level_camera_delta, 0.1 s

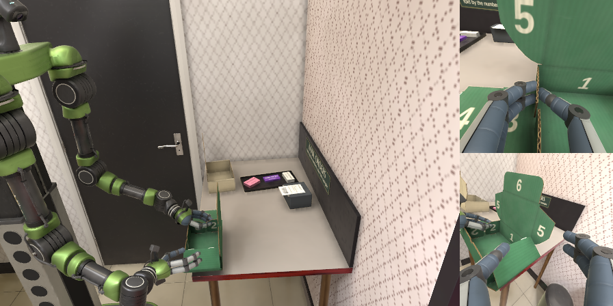R -189 764 771, 76 13 64, 64 -34 -69, 85, tips 0 -52 145, 12 50 146, -12 50 147. L -148 881 1075, 93 37 1, 1 0 -100, 0, tips 0 8 144, 12 -6 146, -12 -6 145. Base. Camera 1797, -3 45 89, 100 6 0

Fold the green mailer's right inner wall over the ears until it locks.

R503517499520517530499t500500500i500501500m500500500 L501500500500500499500t500476486i500520489m500519490 B500500500
